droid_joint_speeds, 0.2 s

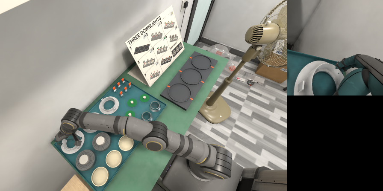R joints -15 62 26 31 -6 56 -26, 630 305 40, -1 1 -100, 65 76 0, 77, tips 13 -5 105, 20 84 105, 5 84 106. Torso joints 479. Base. Camera 234 185 688, 34 -38 -86, -80 -60 -5

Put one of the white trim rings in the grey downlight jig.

[-0.05, -0.04, -0.01, -0.40, 0.00, 0.42, 0.01, 0.23, 0.000, 0.000, 0.000, 0.000, 0.000, 0.000, 0.000, 0.000, 0.000, 0.000, 0.000, 0.000, 0.00]
